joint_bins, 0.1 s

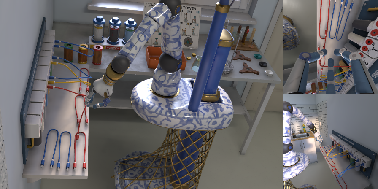R joints -46 13 -5 121 -33 35 89, 437 222 215, 41 -9 -91, 83 -37 41, 22, tips 0 -19 146, 16 9 146, -17 10 146. Torso joints 563. Base. Camera 508 1519 1253, -17 -79 -59, -98 11 14

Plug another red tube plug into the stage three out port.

131 142 129 122 128 129 116 40 128 128 128 128 128 128 128 128 128 128 128 128 128
